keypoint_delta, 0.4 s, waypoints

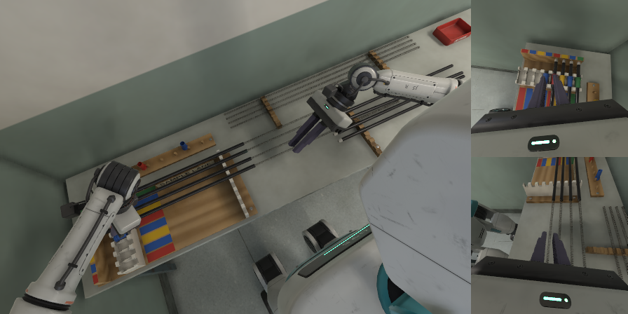R 130 707 322, -59 70 -41, -39 20 90, 17. L -378 645 76, -48 85 -23, -61 -14 78, 19. Base. Camera 775, -7 92 38, 100 8 0

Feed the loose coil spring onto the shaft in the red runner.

R587501539501500499501501499 L478460493557530547575533568
